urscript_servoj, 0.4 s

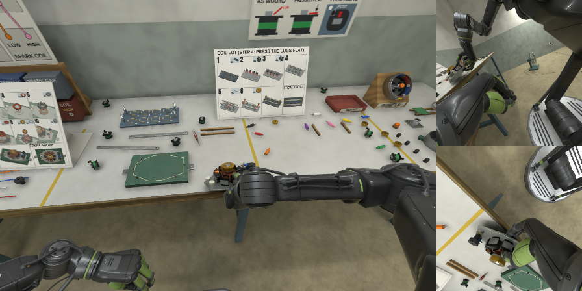R joints 61 38 -87 126 34 -84 -102, 439 -95 860, 90 17 -40, -39 -6 -92, 26, tips 15 28 124, 24 68 126, 6 68 125, -10 43 56, -22 42 51. L joints 19 70 -68 108 -45 47 84, 207 173 751, -27 -43 -86, -8 90 -42, 0, tips 15 -44 124, 24 -50 125, 6 -50 124, -10 -43 56, -22 -42 51. Torso joints 405. Base. Head -6 46. Camera 102 -7 1375, 69 -7 -72, -10 -100 0
servoj([1.0608, 0.6660, -1.5159, 2.2060, 0.5910, -1.4694, -1.7728]) # right
rq_move(186) # right
set_thumb([0.015, 0.028, 0.124]) # right
set_index([0.024, 0.068, 0.126]) # right
set_middle([0.006, 0.068, 0.125]) # right
set_ring([-0.010, 0.043, 0.056]) # right
set_little([-0.022, 0.042, 0.051]) # right
servoj([0.3337, 1.2161, -1.1837, 1.8912, -0.7835, 0.8207, 1.4736]) # left
rq_move(255) # left
set_thumb([0.015, -0.044, 0.124]) # left
set_index([0.024, -0.050, 0.125]) # left
set_middle([0.006, -0.050, 0.124]) # left
set_ring([-0.010, -0.043, 0.056]) # left
set_little([-0.022, -0.042, 0.051]) # left
set_torso([0.405])
set_base([0.000, 0.000, 0.0000])
set_head([-0.0989, 0.7992])

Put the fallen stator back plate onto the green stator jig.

servoj([0.9487, 0.7100, -1.6070, 2.2567, 0.2314, -1.4003, -1.6818]) # right
rq_move(226) # right
set_thumb([0.018, 0.056, 0.113]) # right
set_index([0.021, 0.051, 0.121]) # right
set_middle([0.005, 0.052, 0.118]) # right
set_ring([-0.010, 0.042, 0.056]) # right
set_little([-0.021, 0.041, 0.052]) # right
set_thumb([0.016, -0.056, 0.119]) # left
set_index([0.022, -0.043, 0.123]) # left
set_middle([0.005, -0.046, 0.122]) # left
set_ring([-0.011, -0.043, 0.055]) # left
set_base([0.000, 0.000, -0.0004])
set_head([-0.0988, 0.8009])
